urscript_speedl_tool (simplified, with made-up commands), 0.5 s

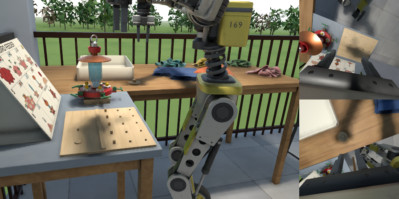R -32 114 1308, 0 100 0, 99 0 11, 36. L -99 37 856, -1 100 0, 38 1 -93, 80. Base. Camera 1163, 1 32 95, 100 -3 0

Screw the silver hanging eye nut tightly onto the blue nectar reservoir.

right: speedl(in_tool([0.000, 0.000, 0.000, 0.00, 0.00, 0.00]), a=5)
right: rq_move(172)
left: speedl(in_tool([0.013, 0.047, 0.005, 0.00, 0.00, 0.00]), a=5)
left: rq_move(69)
set_base([0.000, 0.000, 0.000])
